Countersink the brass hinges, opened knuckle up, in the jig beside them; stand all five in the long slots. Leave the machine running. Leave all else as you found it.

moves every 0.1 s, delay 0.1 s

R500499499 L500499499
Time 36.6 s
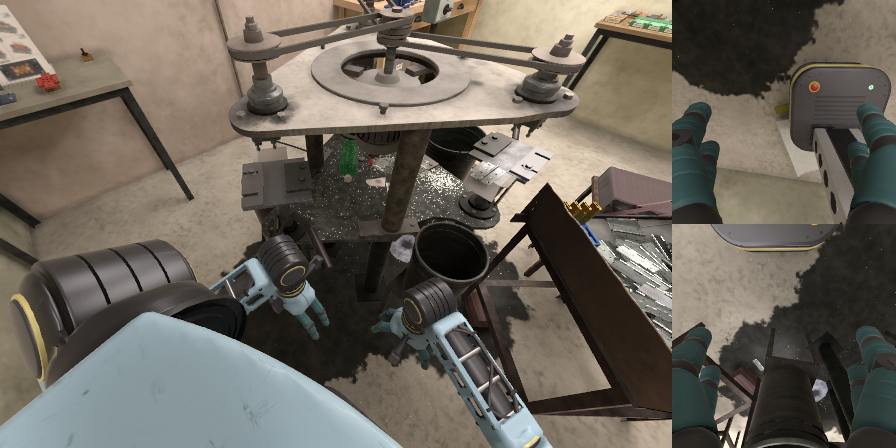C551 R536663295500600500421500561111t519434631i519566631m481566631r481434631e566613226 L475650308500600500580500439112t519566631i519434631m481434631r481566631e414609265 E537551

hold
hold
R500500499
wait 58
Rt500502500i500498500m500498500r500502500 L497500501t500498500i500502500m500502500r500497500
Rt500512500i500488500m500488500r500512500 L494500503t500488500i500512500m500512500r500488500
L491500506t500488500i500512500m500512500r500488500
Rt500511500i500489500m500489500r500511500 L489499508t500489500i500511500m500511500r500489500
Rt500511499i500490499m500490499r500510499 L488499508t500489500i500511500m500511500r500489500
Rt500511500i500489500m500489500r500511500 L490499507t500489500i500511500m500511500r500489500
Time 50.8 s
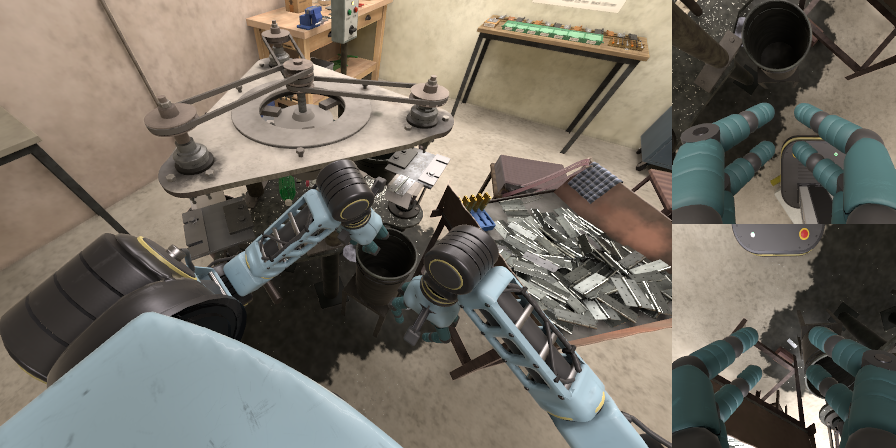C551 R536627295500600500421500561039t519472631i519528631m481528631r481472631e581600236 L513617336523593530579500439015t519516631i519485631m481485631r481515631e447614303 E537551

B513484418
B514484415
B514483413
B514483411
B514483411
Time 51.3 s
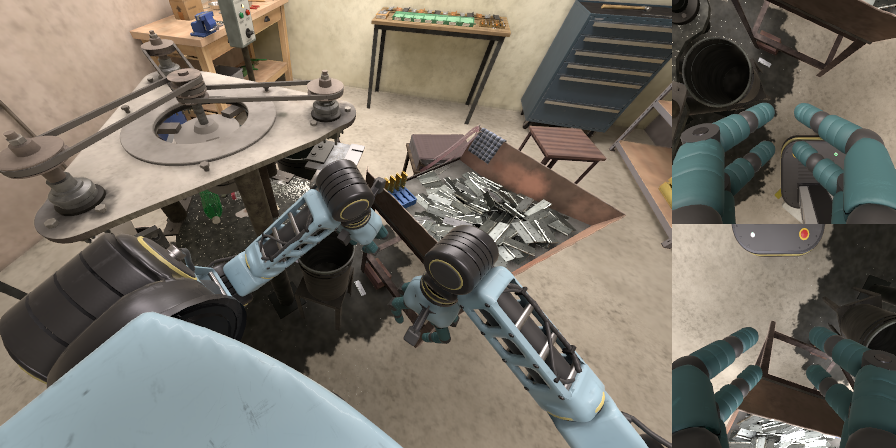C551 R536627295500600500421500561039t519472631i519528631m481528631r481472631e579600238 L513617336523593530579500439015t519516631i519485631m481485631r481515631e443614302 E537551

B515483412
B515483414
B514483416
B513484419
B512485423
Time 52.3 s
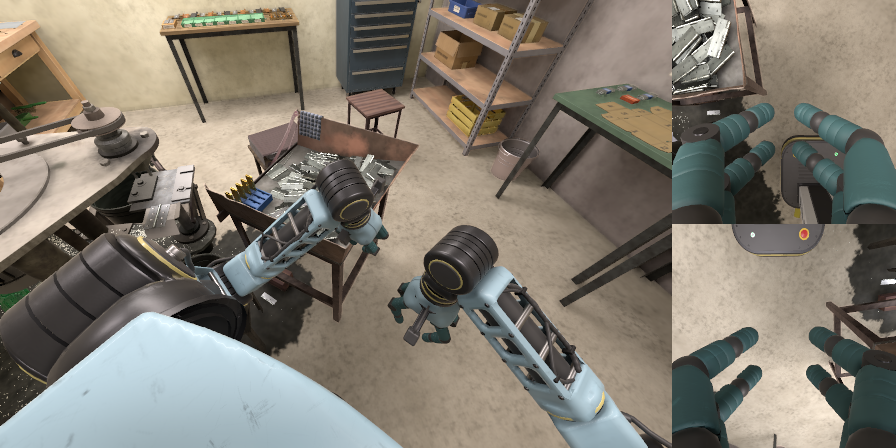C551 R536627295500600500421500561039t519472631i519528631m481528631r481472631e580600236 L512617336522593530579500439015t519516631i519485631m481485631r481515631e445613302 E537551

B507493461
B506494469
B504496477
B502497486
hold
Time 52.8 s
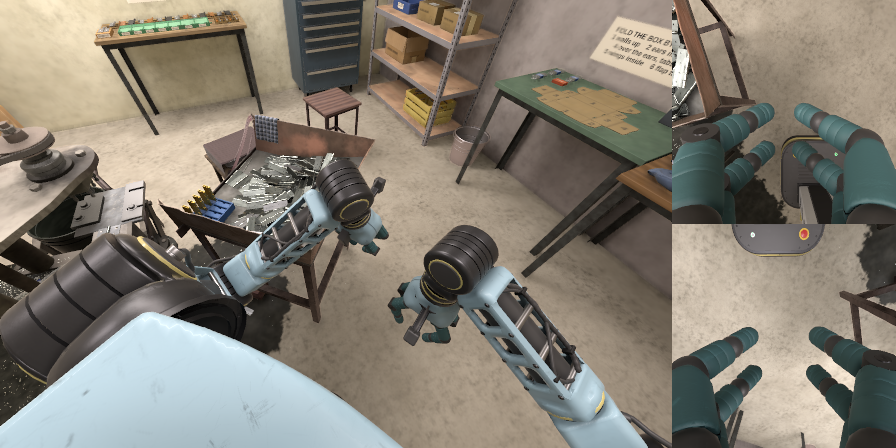C551 R536627295500600500421500561039t519472631i519528631m481528631r481472631e578600238 L512617336522593530579500439015t519516631i519485631m481485631r481515631e443614302 E537551

hold
hold
hold
hold
hold
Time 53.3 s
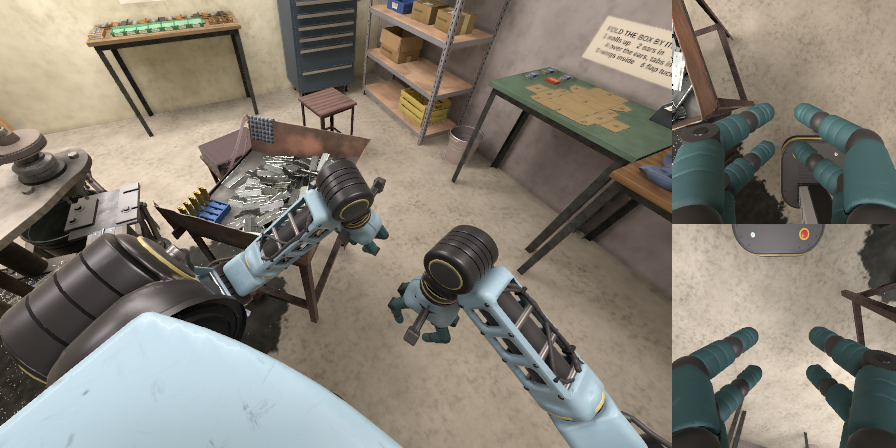C551 R536627295500600500421500561039t519472631i519528631m481528631r481472631e579600238 L513617336523593530579500439015t519516631i519485631m481485631r481515631e443614302 E537551

hold
hold
hold
E497497
E486482
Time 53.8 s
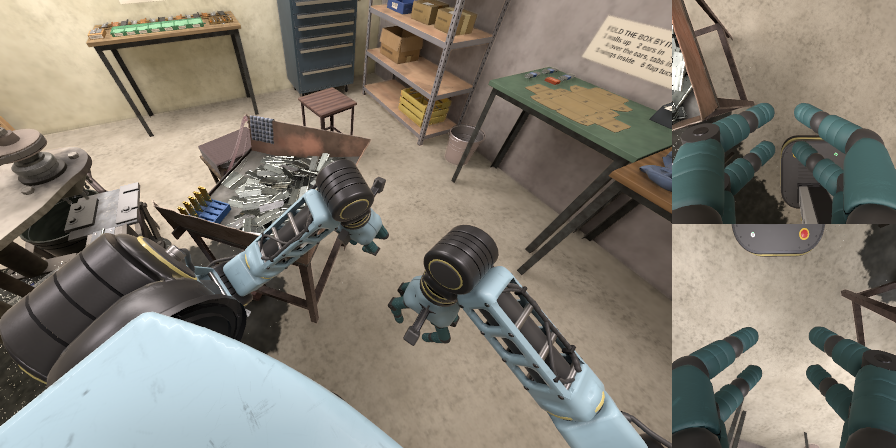C551 R536627295500600500420500561039t519472631i519528631m481528631r481472631e579600238 L513617336523593530579500439015t519516631i519485631m481485631r481515631e443614302 E537551

E471463
E463453
E470462
hold
hold
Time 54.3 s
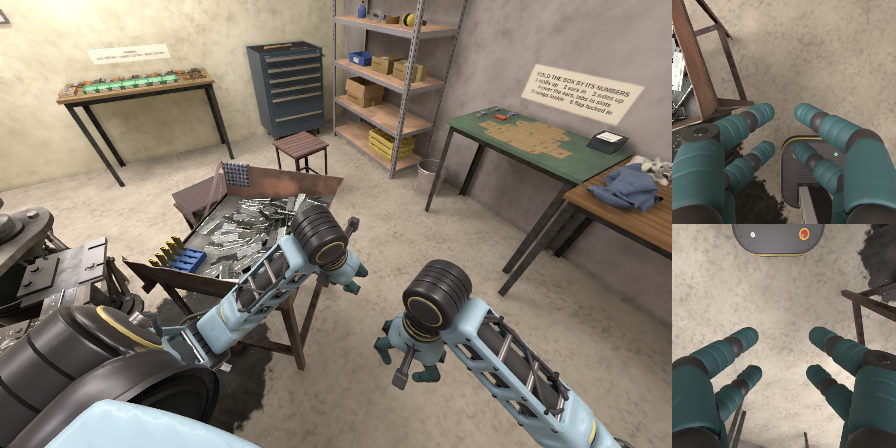C542 R528630297500600500414500551039t519472631i519528631m481528631r481472631e578602246 L500620336519593532586500449015t519516631i519485631m481485631r481515631e435616293 E530542

hold
hold
hold
hold
hold
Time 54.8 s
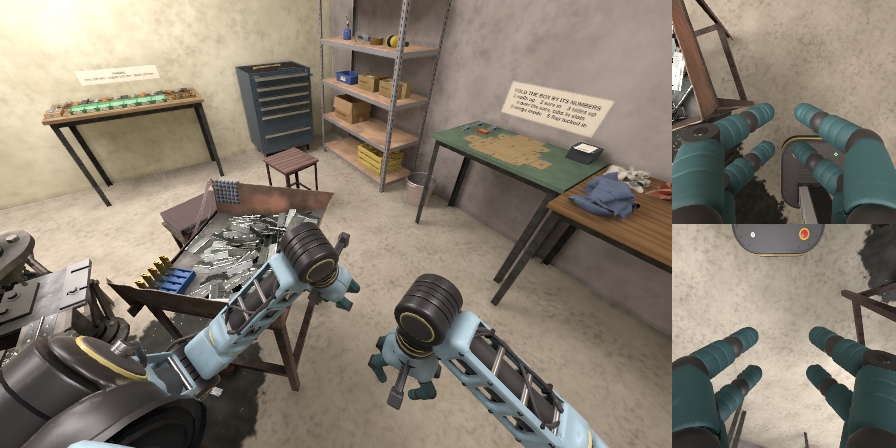C540 R527630298500600500413500548039t519472631i519528631m481528631r481472631e577603248 L497620335518593533587500451015t519516631i519485631m481485631r481515631e434617291 E529540

hold
hold
hold
hold
B502500500
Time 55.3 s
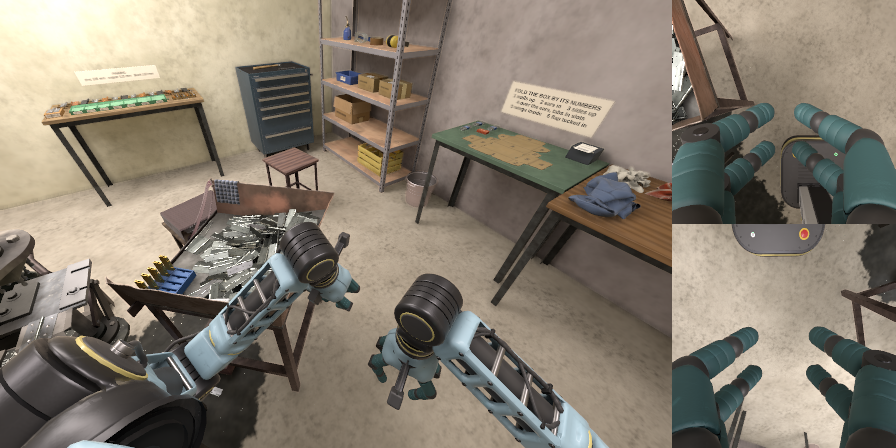C540 R527630298500600500413500548039t519472631i519528631m481528631r481472631e577603248 L497620335518593533587500451015t519516631i519485631m481485631r481515631e434617291 E529540

B505500501
B509500501
B512500501
B515501501
B519501502
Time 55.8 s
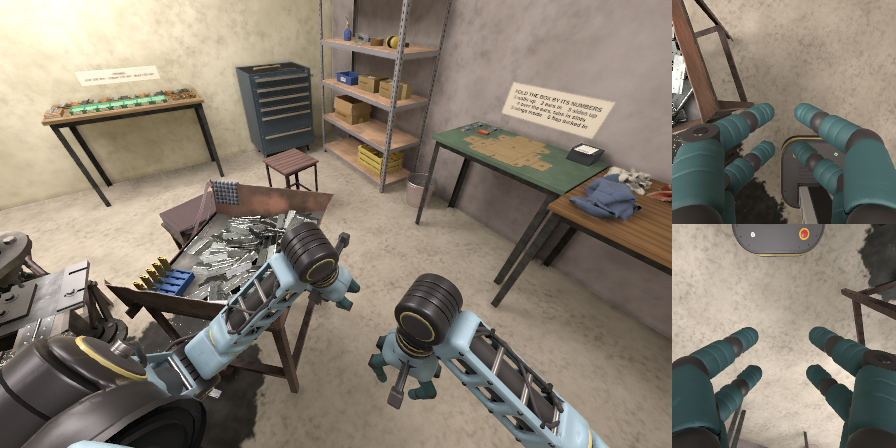C540 R527630298500600500413500548039t519472631i519528631m481528631r481472631e577603248 L498620336518593533587500451015t519516631i519485631m481485631r481515631e434617292 E529540

B522501502
B526500503
B529501503
B532501503
B535501503
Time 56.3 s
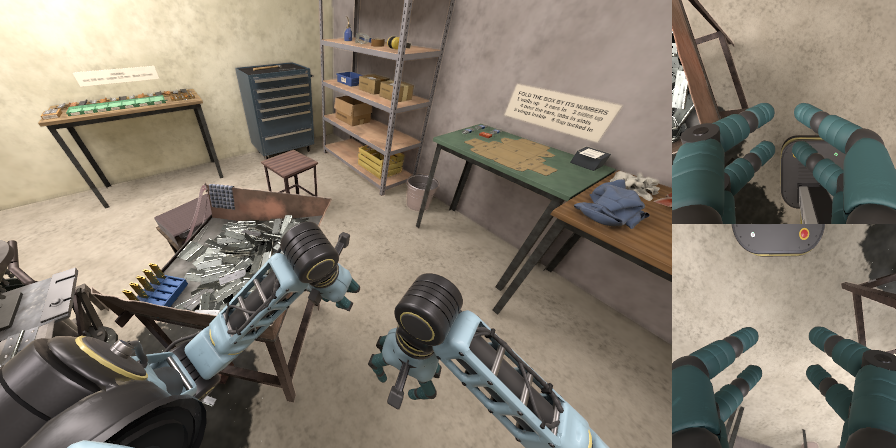C540 R527630298500600500413500548039t519472631i519528631m481528631r481472631e578603250 L497620336518593533587500451015t519516631i519485631m481485631r481515631e435617293 E529540

B538501504
B541501505
B543501505
B546501504
B549501504
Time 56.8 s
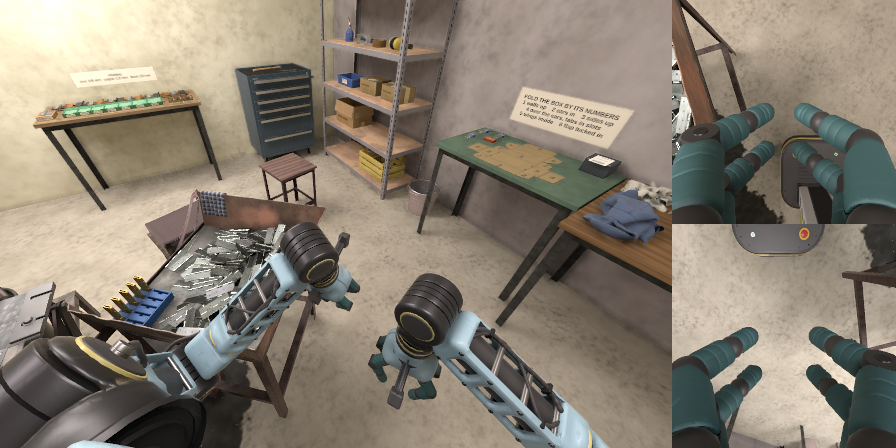C540 R527630298500600500413500548039t519472631i519528631m481528631r481472631e578603250 L497620336518593533587500451015t519516631i519485631m481485631r481515631e435617294 E529540

B551502505
B553502506
B555502506
B558501506
B559501506
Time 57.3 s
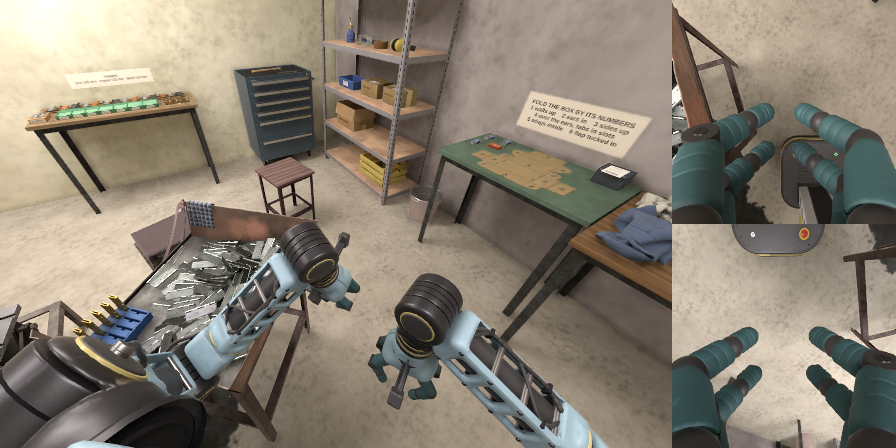C540 R527630298500600500413500548039t519472631i519528631m481528631r481472631e577603248 L497620336518593533587500451015t519516631i519485631m481485631r481515631e434617291 E529540

B561502506
B562502506
B564502506
B565502506
B566502507
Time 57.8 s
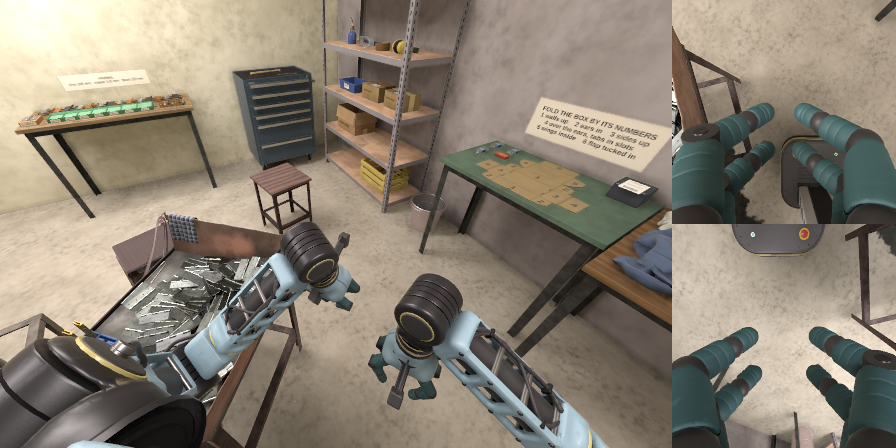C540 R527630298500600500413500548039t519472631i519528631m481528631r481472631e577603248 L497620336518593533587500451015t519516631i519485631m481485631r481515631e434617291 E529540

B567502507
B567502507
B568502507
B568502507
B568502507
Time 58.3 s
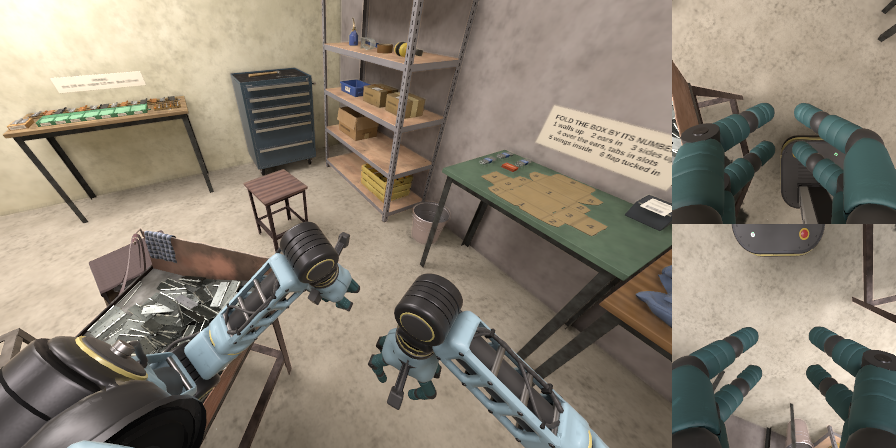C540 R527630298500600500413500548039t519472631i519528631m481528631r481472631e577603248 L497620336518593533587500451015t519516631i519485631m481485631r481515631e434617291 E529540

B568502506
B568502507
B567502507
B566502507
B566502506
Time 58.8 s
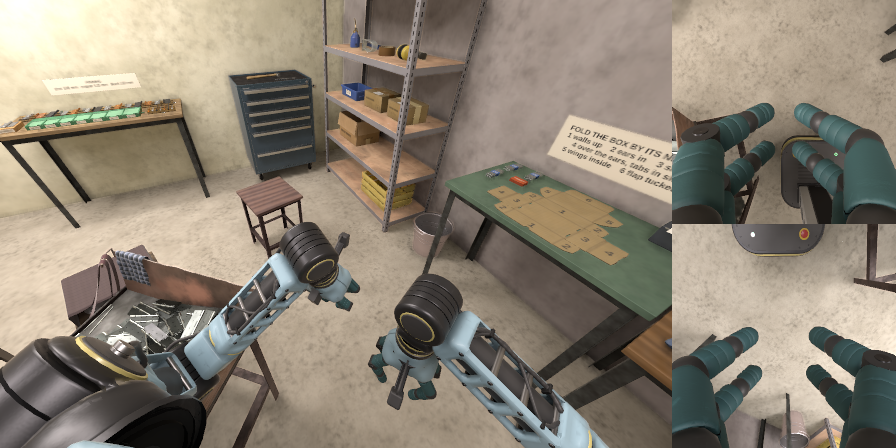C540 R527630298500600500413500548039t519472631i519528631m481528631r481472631e577603248 L497620335518593533587500451015t519516631i519485631m481485631r481515631e434617291 E529540

B565502506
B564502506
B562502507
B561502506
B559502506
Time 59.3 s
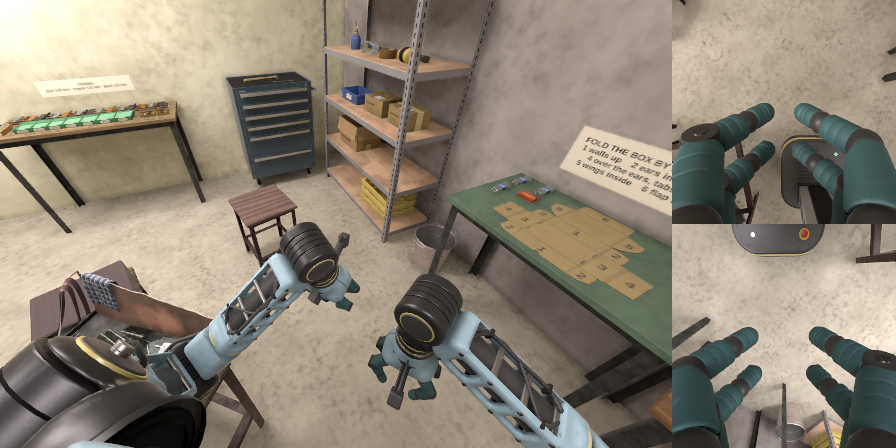C540 R526630298500600500413500548039t519472631i519528631m481528631r481472631e578603251 L497620335518593533587500451015t519516631i519485631m481485631r481515631e435617294 E529540

B557501506
B555501506
B553501505
B551502505
B549502505
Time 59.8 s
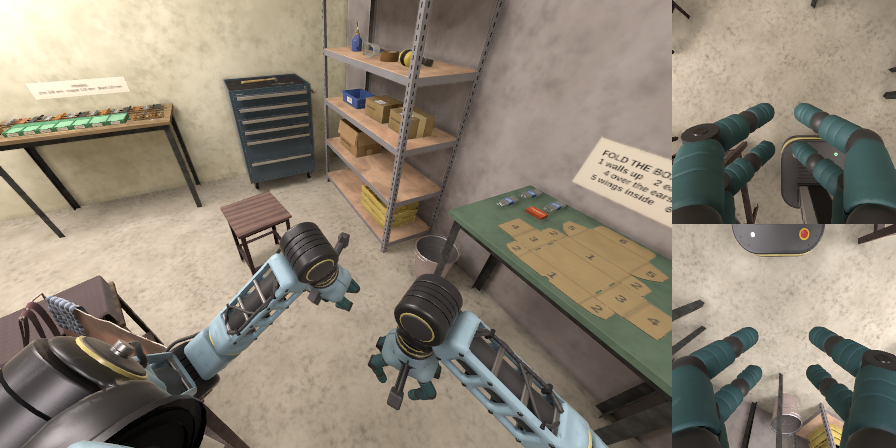C540 R526630298500600500413500548039t519472631i519528631m481528631r481472631e577603248 L497620335518593533587500451015t519516631i519485631m481485631r481515631e433617291 E529540

B546502505
B543501504
B541501504
B538501504
B535501504
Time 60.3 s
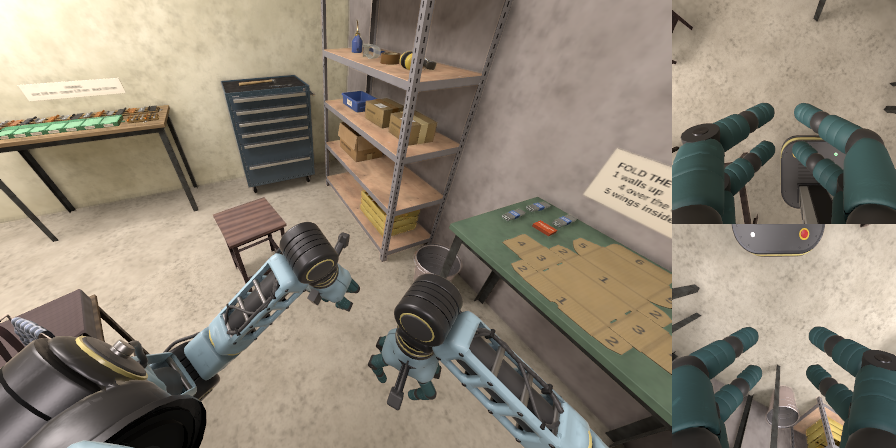C540 R526630298500600500413500548039t519472631i519528631m481528631r481472631e577603248 L497620335518593533587500451015t519516631i519485631m481485631r481515631e434617291 E529540

B531500503
B529500503
B525501502
B522501502
B519501502
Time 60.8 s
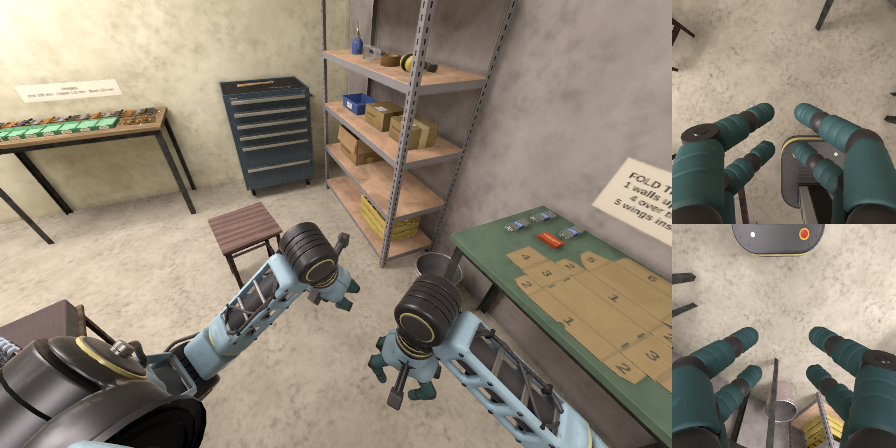C540 R526630298500600500413500548039t519472631i519528631m481528631r481472631e577603249 L497620335518593533587500451015t519516631i519485631m481485631r481515631e434617292 E529540

B516500502
B512500501
B508500501
hold
B502500501
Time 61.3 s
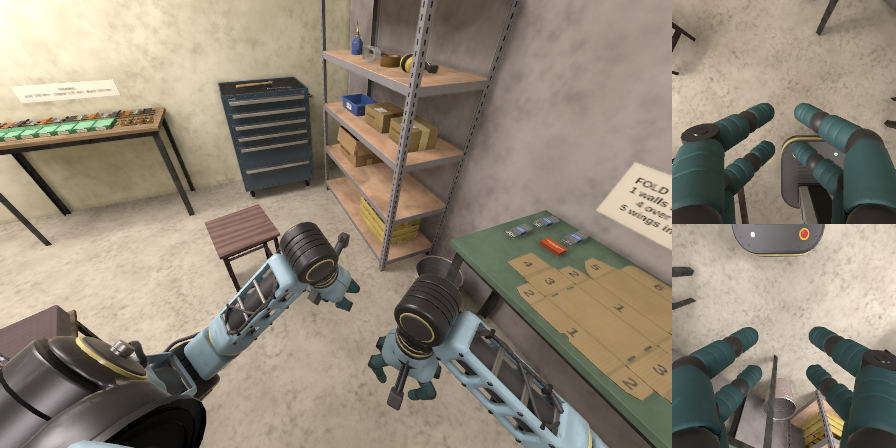C540 R526630298500600500413500548039t519472631i519528631m481528631r481472631e577603247 L497620335518593533587500451015t519516631i519485631m481485631r481515631e433617291 E529540

B504501505
B509503512
B515504520
B521505527
B526507534
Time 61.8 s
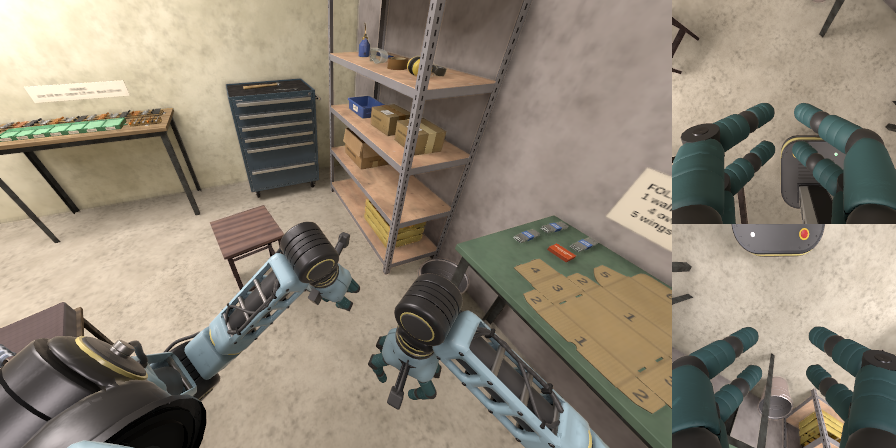C540 R527630298500600500412500548039t519472631i519528631m481528631r481472631e577603251 L498620336518593533587500451015t519516631i519485631m481485631r481515631e434617293 E529540

B531509541
B536511548
B541512555
B544514560
B548515565
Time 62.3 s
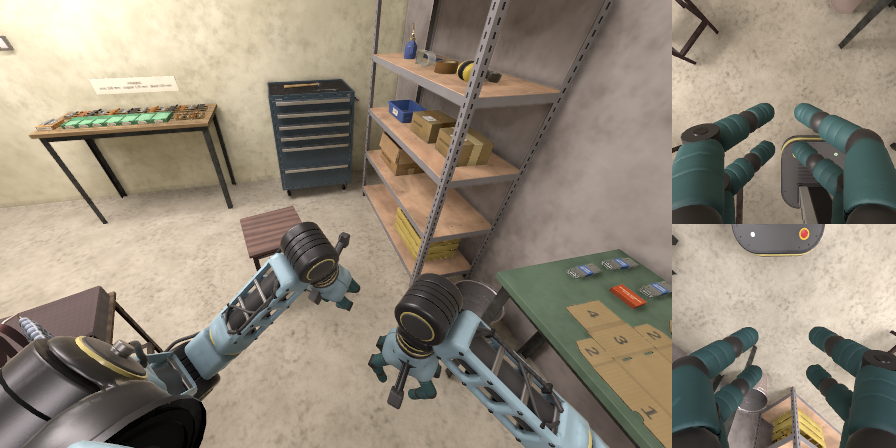C540 R527630298500600500413500548039t519472631i519528631m481528631r481472631e577603249 L497620336518593533587500451015t519516631i519485631m481485631r481515631e434617292 E529540

B552517570
B555518575
B557519578
B559520581
B561521583
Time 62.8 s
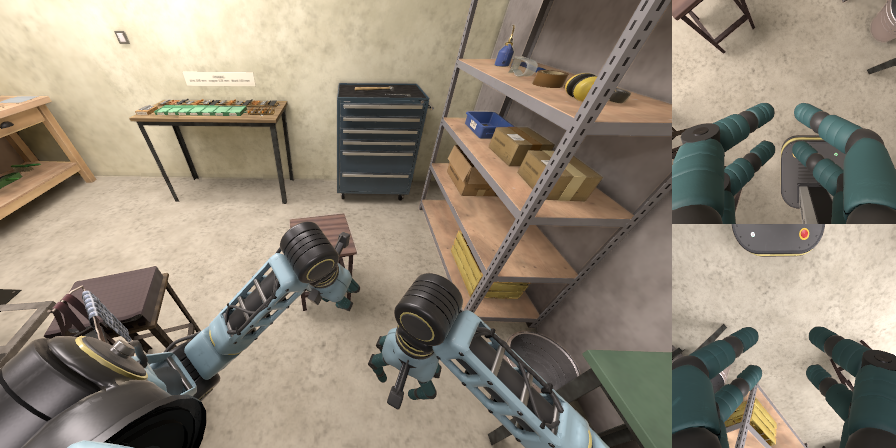C540 R526630298500600500413500548039t519472631i519528631m481528631r481472631e577603248 L497620336518593533587500451015t519516631i519485631m481485631r481515631e433617291 E529540

B563521585
B564521587
B564521587
B563521587
B562521585
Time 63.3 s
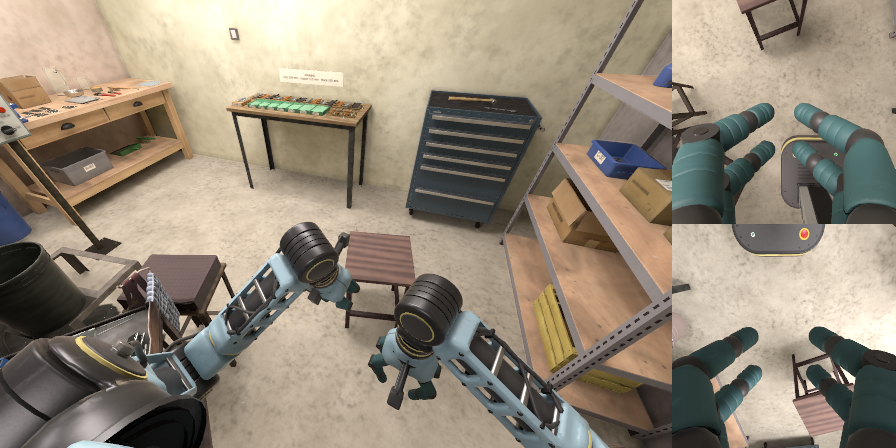C540 R526630298500600500413500548039t519472631i519528631m481528631r481472631e576603248 L497620335518593533587500451015t519516631i519485631m481485631r481515631e433617291 E529540

B562521584
B560520582
B558519579
B555518575
B553517571
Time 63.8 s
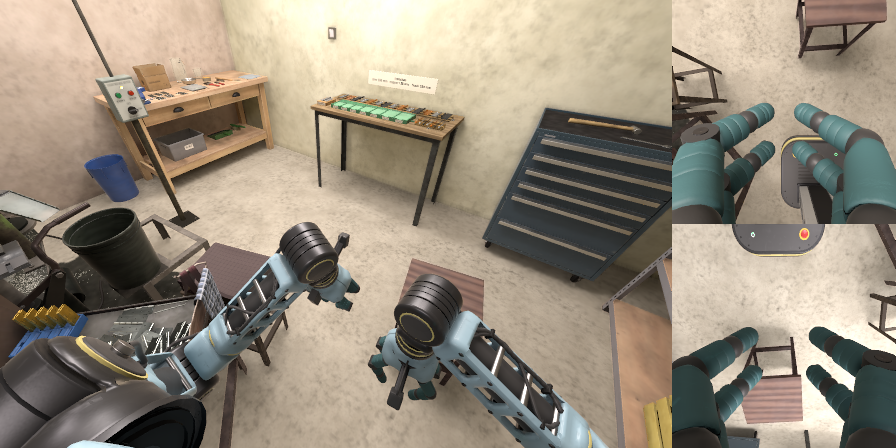C540 R526630298500600500413500548039t519472631i519528631m481528631r481472631e577603247 L497620335518593533587500451015t519516631i519485631m481485631r481515631e433617291 E529540

B549516567
B545514562
B541513556
B537511549
B532509543
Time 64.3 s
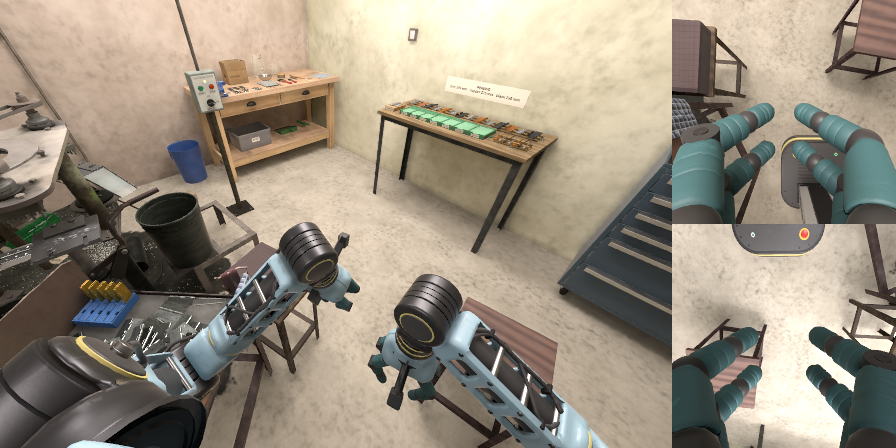C540 R526630297500600500413500548039t519472631i519528631m481528631r481472631e577603247 L497620335518593533587500451015t519516631i519485631m481485631r481515631e433617290 E529540

B527507536
B522506529
B516505522
B511503515
hold
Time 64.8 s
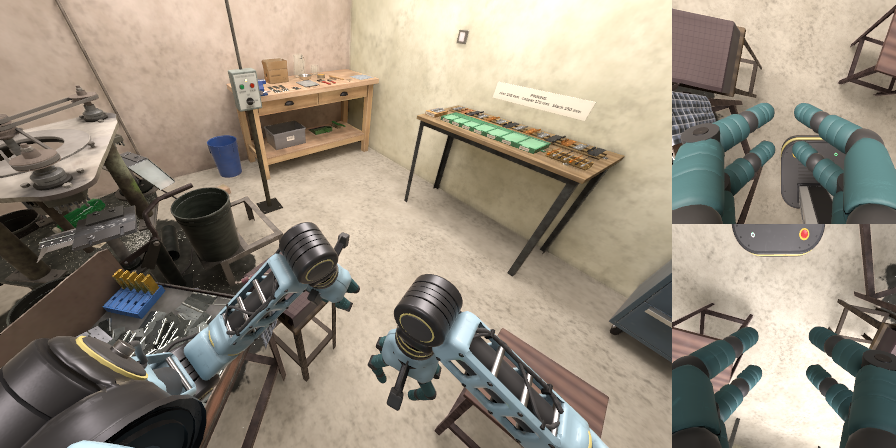C540 R526630297500600500413500548039t519472631i519528631m481528631r481472631e577603247 L497620335518593533587500451015t519516631i519485631m481485631r481515631e433617290 E529540

hold
hold
hold
hold
hold
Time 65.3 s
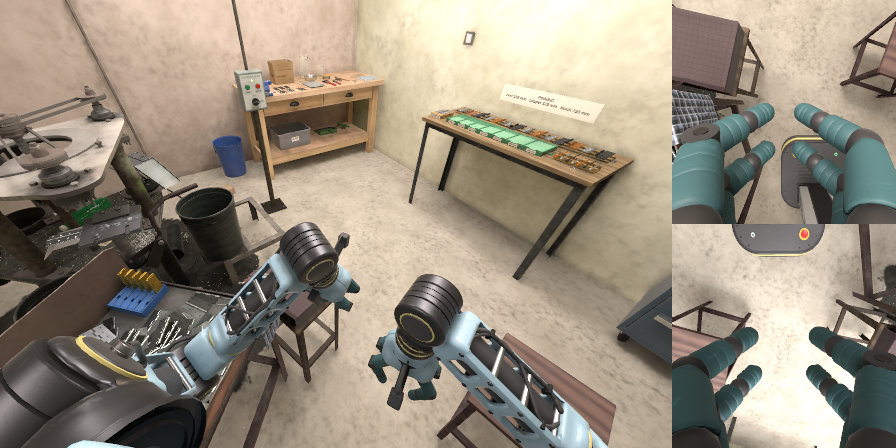C540 R526630298500600500413500548039t519472631i519528631m481528631r481472631e577603248 L497620336518593533587500451015t519516631i519485631m481485631r481515631e434617292 E529540

hold
hold
hold
hold
hold
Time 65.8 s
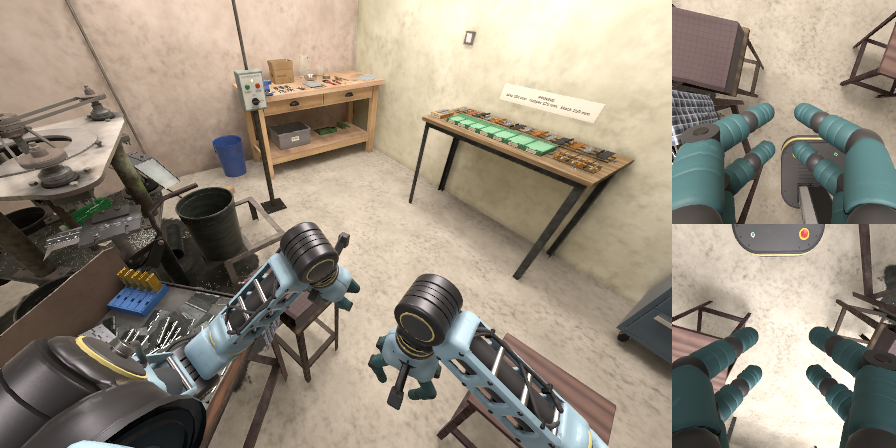C540 R527630298500600500413500548039t519472631i519528631m481528631r481472631e577603248 L497620335518593533587500451015t519516631i519485631m481485631r481515631e434617291 E529540

hold
B502501499
B508503498
B515505496
B523508495
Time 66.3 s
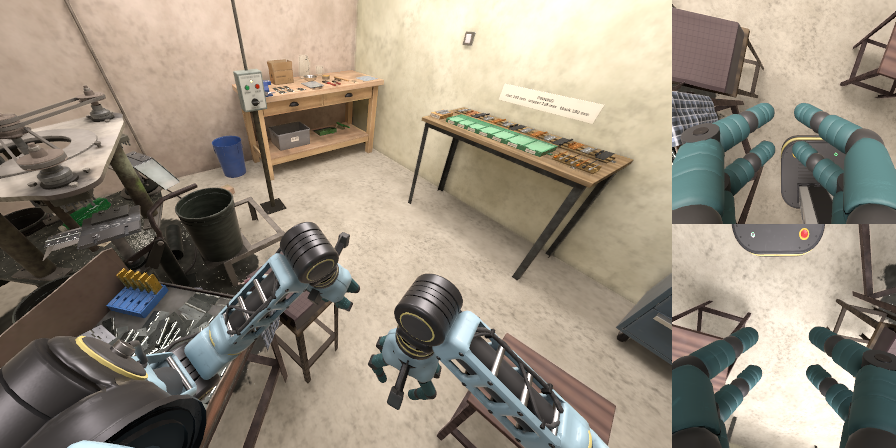C540 R527630298500600500412500548039t519472631i519528631m481528631r481472631e578603250 L497620336518593533587500451015t519516631i519485631m481485631r481515631e434617294 E529540

B531510493
B538512491
B544514489
B548516488
B553518487
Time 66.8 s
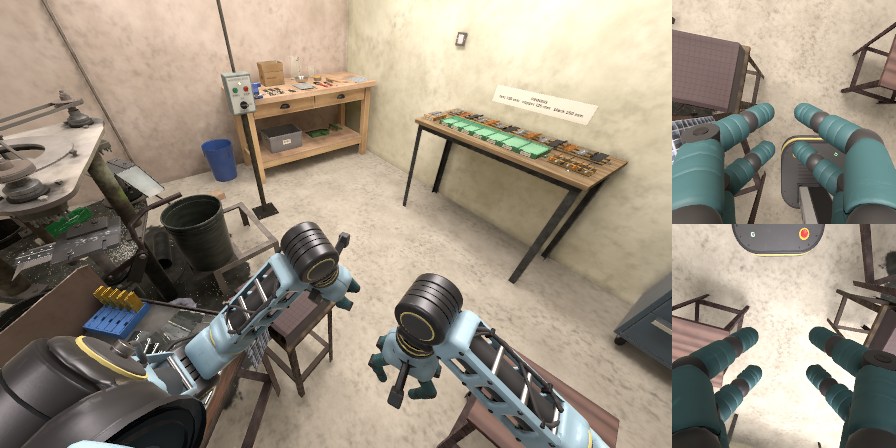C540 R527630298500600500413500548039t519472631i519528631m481528631r481472631e577603248 L498620336518593533587500451015t519516631i519485631m481485631r481515631e434617292 E529540

B557519486
B560520486
B562520485
B563520485
B564521485
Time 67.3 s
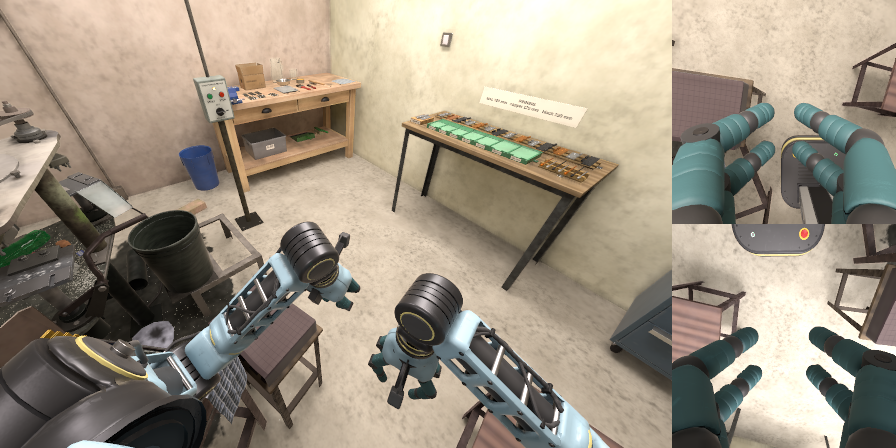C540 R527630298500600500413500548039t519472631i519528631m481528631r481472631e578603251 L498620336518593533587500451015t519516631i519485631m481485631r481515631e435617295 E529540

B562521485
B560520485
B557518486
B554517487
B550516488
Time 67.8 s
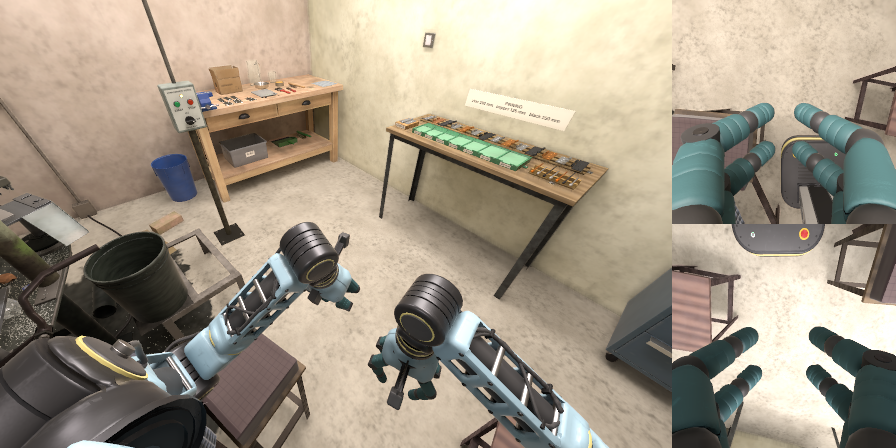C540 R527630298500600500413500548039t519472631i519528631m481528631r481472631e578603250 L497620335518593533587500451015t519516631i519485631m481485631r481515631e435617294 E529540

B544515490
B538513491
B531511492
B525508494
B517506496
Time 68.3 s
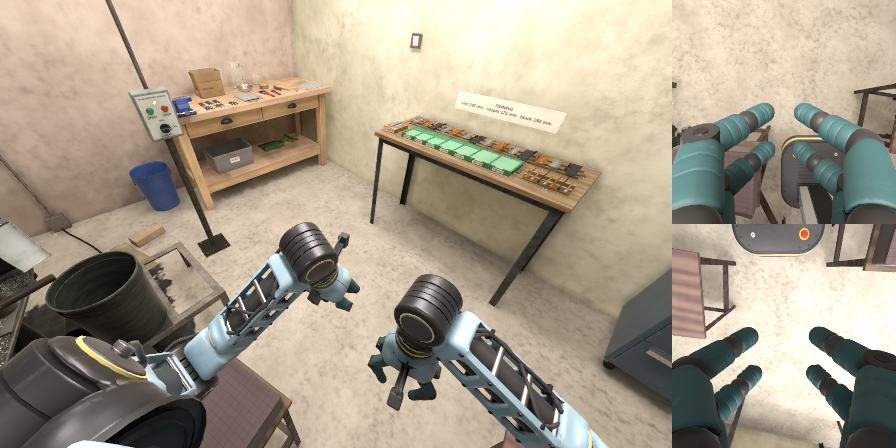C540 R526630297500600500413500548039t519472631i519528631m481528631r481472631e577603247 L497620335518593533587500451015t519516631i519485631m481485631r481515631e434617290 E529540

B509503498
B505501499
B508500500
B517500500
B526499500
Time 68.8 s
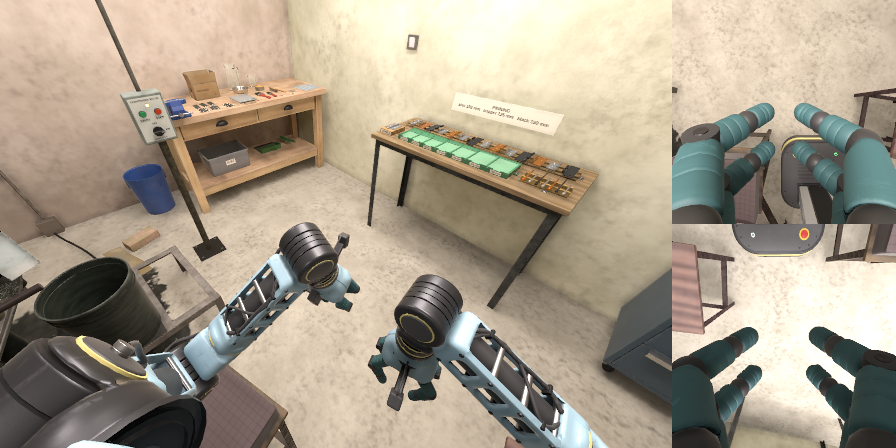C540 R527630298500600500412500548039t519472631i519528631m481528631r481472631e578603250 L497620336518593533587500451015t519516631i519485631m481485631r481515631e435617294 E529540

B535499500
B543499500
B550500500
B554499500
B557499499
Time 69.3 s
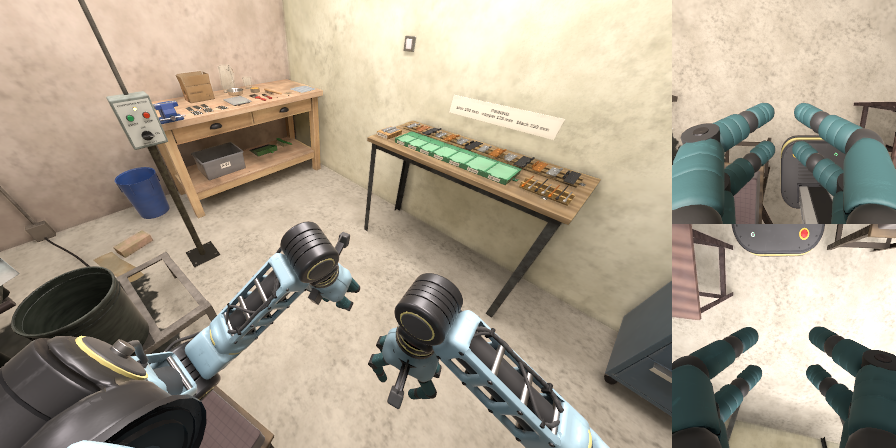C540 R527630298500600500413500548039t519472631i519528631m481528631r481472631e577603248 L498620336518593533587500451015t519516631i519485631m481485631r481515631e434617292 E529540

B559499499
B560499500
B559499500
B556499500
B552499499
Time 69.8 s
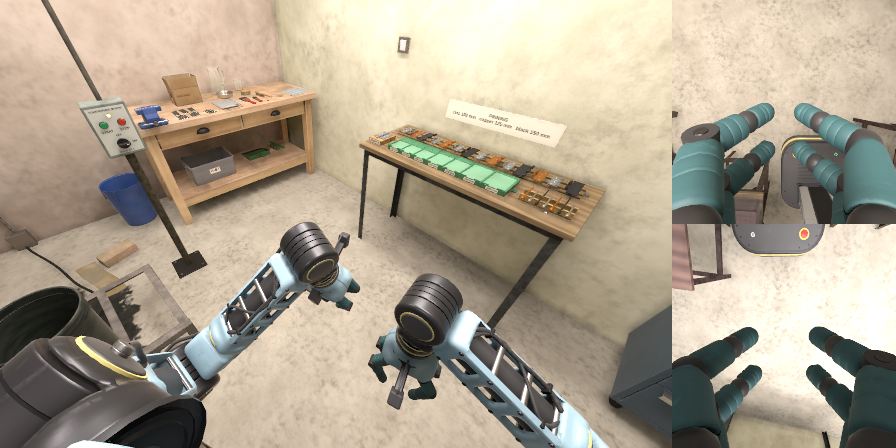C540 R527630298500600500413500548039t519472631i519528631m481528631r481472631e578603250 L497620335518593533587500451015t519516631i519485631m481485631r481515631e435617293 E529540

B546499500
B539500500
B531500500
B523500500
B513500500
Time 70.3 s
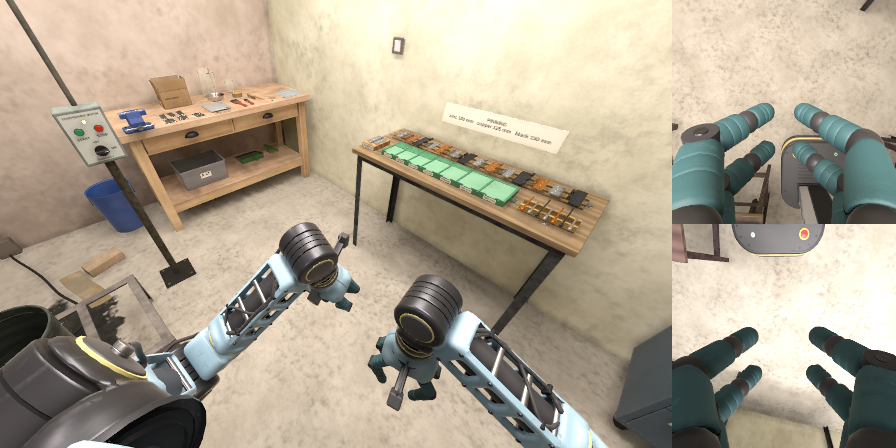C540 R526630297500600500413500548039t519472631i519528631m481528631r481472631e576603247 L497620335518593533587500451015t519516631i519485631m481485631r481515631e433617290 E529540

B505500501
B502499503
B504498509
B508497515
B511497521
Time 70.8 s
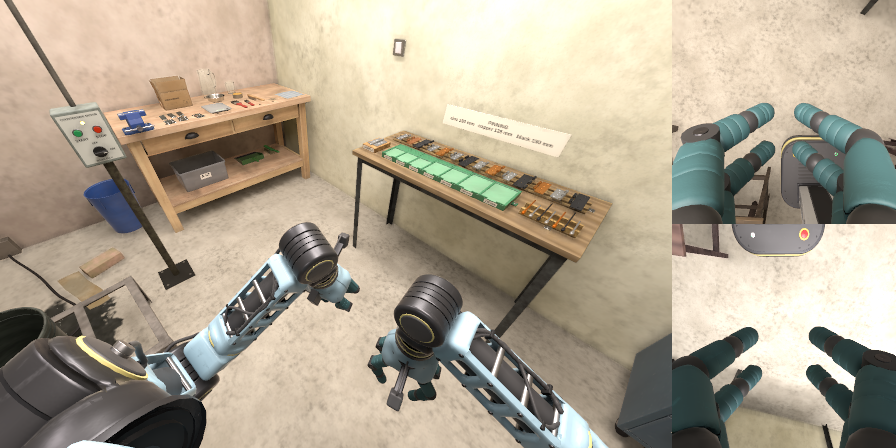C540 R527630298500600500412500548039t519472631i519528631m481528631r481472631e578603249 L497620336518593533587500451015t519516631i519485631m481485631r481515631e434617292 E529540

B514496526
B516495531
B519494537
B522494542
B525493547
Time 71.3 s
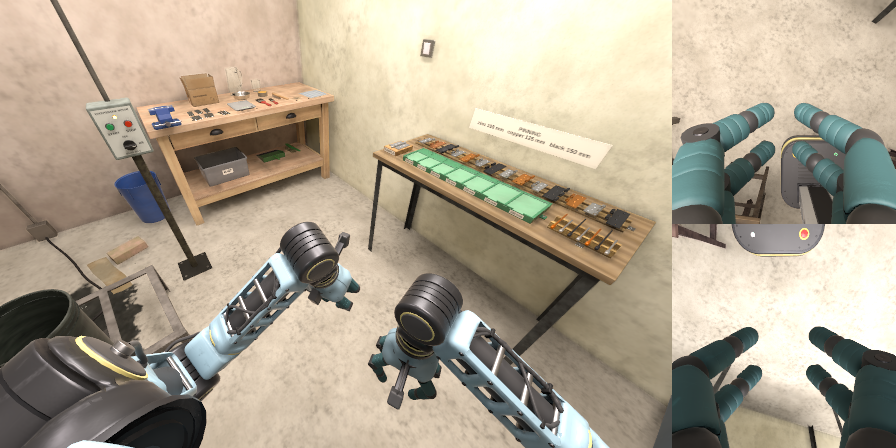C540 R527630298500600500413500548039t519472631i519528631m481528631r481472631e578603251 L497620336518593533587500451015t519516631i519485631m481485631r481515631e434617292 E529540

B527492552
B529491557
B531491561
B534491565
B536491569
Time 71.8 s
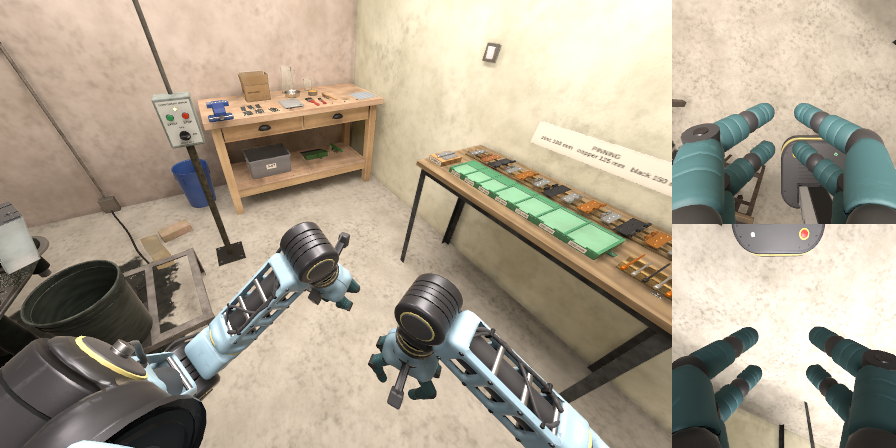C540 R527630298500600500413500548039t519472631i519528631m481528631r481472631e577603248 L497620336518593533587500451015t519516631i519485631m481485631r481515631e434617291 E529540

B538490573
B539490576
B541489579
B543489582
B544489584
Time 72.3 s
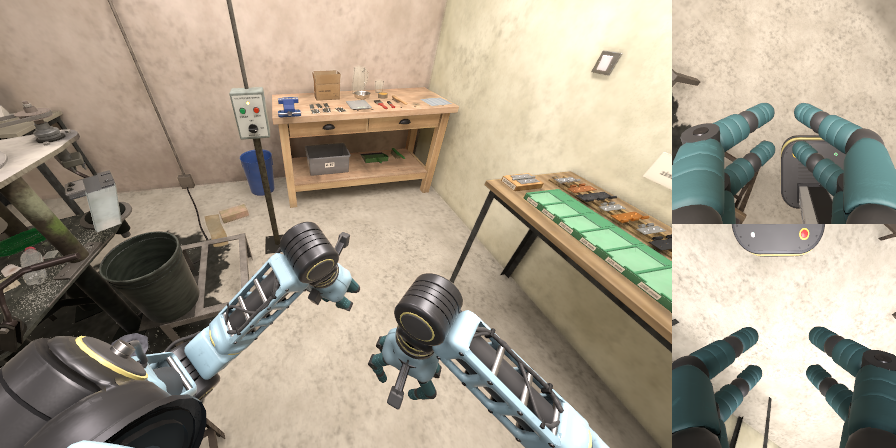C540 R527630298500600500413500548039t519472631i519528631m481528631r481472631e577603248 L497620336518593533587500451015t519516631i519485631m481485631r481515631e434617291 E529540

B545489586
B546489588
B547488590
B547488591
B548488592
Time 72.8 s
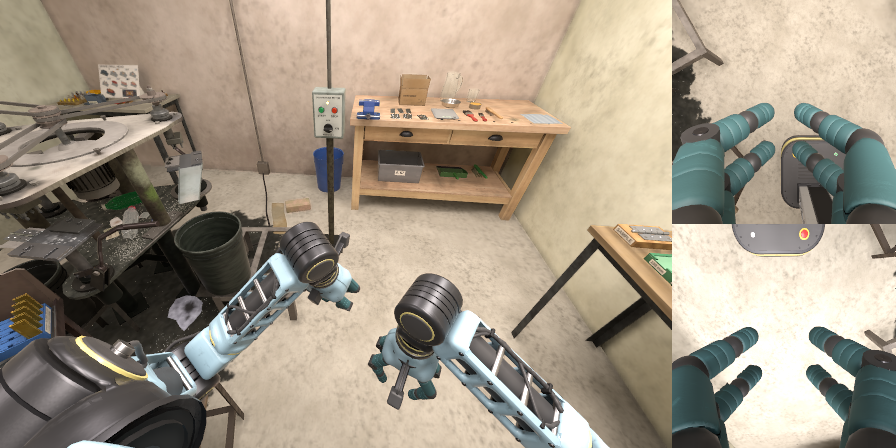C540 R527630298500600500413500548039t519472631i519528631m481528631r481472631e577603248 L497620336518593533587500451015t519516631i519485631m481485631r481515631e434617291 E529540

B548488592
B548488592
B548489592
B548489592
B547488591
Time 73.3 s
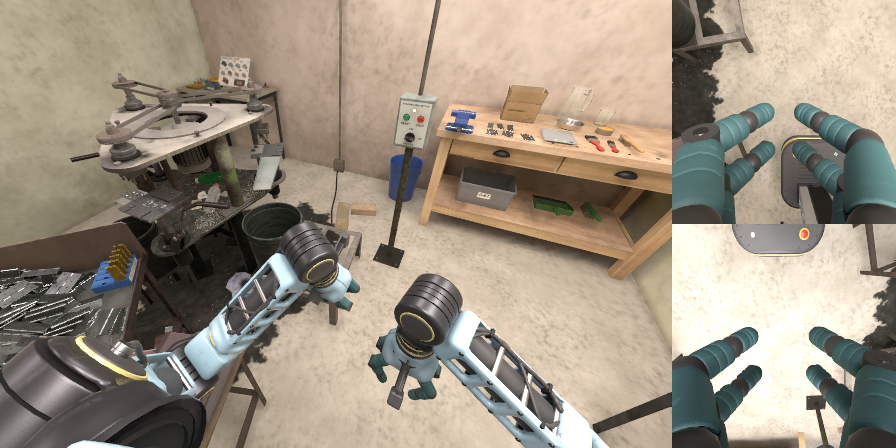C540 R526630298500600500413500548039t519472631i519528631m481528631r481472631e577603248 L497620336518593533587500451015t519516631i519485631m481485631r481515631e433617291 E529540

B546488589
B545489587
B545489585
B543489583
B542489580
